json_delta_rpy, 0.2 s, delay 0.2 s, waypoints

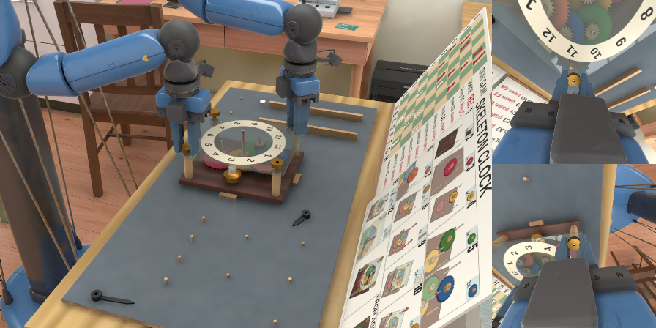R 417 -120 101, 0 0 -100, -100 -3 0, 23. L 608 32 100, 0 0 -100, -62 79 0, 24. Base. Camera 822 -965 685, -26 79 -56, 95 31 0

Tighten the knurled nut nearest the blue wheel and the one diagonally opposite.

{"right": {"position": {"x": 0.0, "y": -0.1, "z": 1.0}, "rotation": {"roll": 0.1, "pitch": 0.0, "yaw": -47.7}, "grip": 0.00}, "left": {"position": {"x": 0.1, "y": 0.2, "z": 0.5}, "rotation": {"roll": 0.1, "pitch": 0.0, "yaw": -44.3}, "grip": 0.00}, "base": {"forward": 0.5, "left": 0.4, "turn_left": 0.0}}
